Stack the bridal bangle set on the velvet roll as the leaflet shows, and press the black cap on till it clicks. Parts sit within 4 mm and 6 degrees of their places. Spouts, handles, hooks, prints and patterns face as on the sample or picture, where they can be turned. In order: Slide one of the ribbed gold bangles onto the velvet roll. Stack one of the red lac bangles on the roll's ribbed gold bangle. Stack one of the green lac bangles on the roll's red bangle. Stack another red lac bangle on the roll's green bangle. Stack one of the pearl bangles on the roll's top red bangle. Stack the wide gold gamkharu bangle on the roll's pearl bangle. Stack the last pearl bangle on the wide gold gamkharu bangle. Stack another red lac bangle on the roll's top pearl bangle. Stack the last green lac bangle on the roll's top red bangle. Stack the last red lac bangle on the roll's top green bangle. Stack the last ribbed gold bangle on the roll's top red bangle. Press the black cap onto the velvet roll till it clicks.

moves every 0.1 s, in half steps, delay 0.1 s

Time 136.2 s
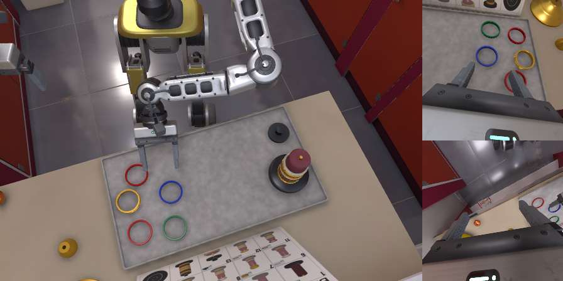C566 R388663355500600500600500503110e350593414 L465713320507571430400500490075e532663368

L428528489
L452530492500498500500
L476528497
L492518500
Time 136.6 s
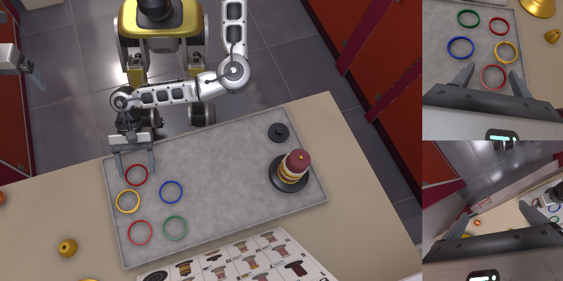C566 R388663355500600500600500503110e350593414 L450718318508571430401501489075e516667367

L498508499499502502500
hold
hold
hold
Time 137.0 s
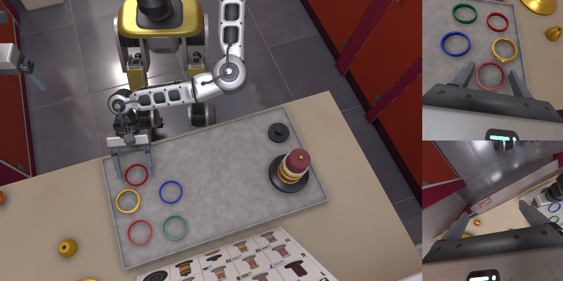C566 R388663355500600500600500503110e350593414 L448721317507571430401500490075e514668367

L500506500
L500514500
L500516500
L500514500
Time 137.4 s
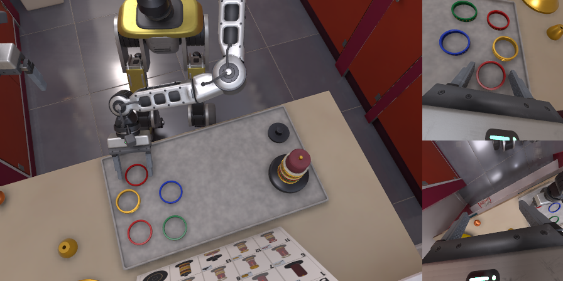C566 R388663355500600500600500503110e350593414 L448723317507571430401500490075e514669368

L500508500
L500504500
hold
L500500500500500500495
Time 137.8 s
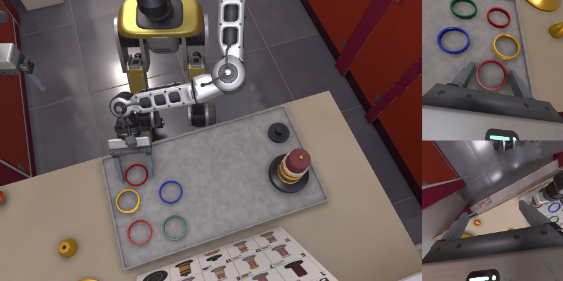C566 R388663355500600500600500503110e350593414 L448724317507571430401500490075e514670368

hold
hold
L500500500500500500495
hold
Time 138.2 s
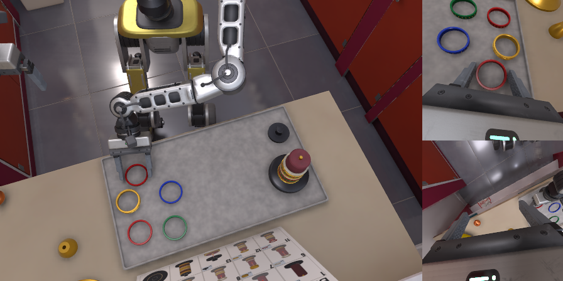C566 R388663355500600500600500503110e350593414 L448724317507571430401500490067e514670368

L500500500500500500495
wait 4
L500490500
L502478499
L517466499
